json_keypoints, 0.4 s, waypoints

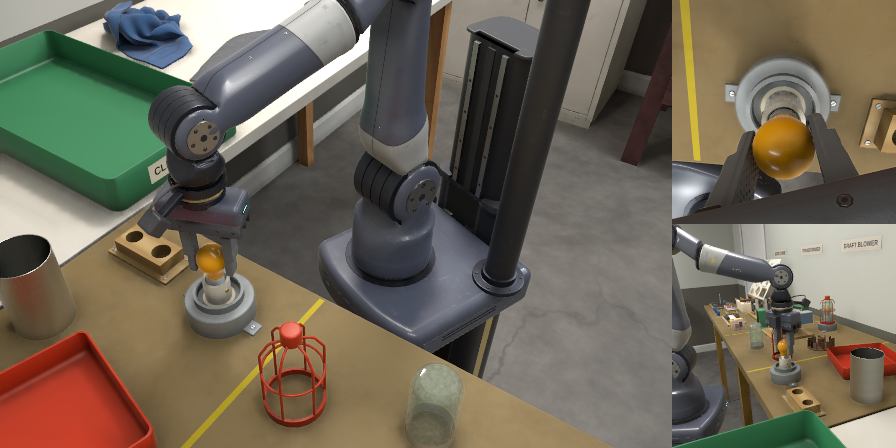R 402 24 102, 0 0 -100, 70 -71 0, 41. Camera 605 620 705, -43 -62 -66, -83 56 0
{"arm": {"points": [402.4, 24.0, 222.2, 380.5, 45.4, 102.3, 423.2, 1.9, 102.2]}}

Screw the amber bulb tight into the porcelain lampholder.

{"arm": {"points": [403.1, 25.3, 219.9, 394.5, 50.8, 99.8, 409.3, -2.4, 100.1]}}
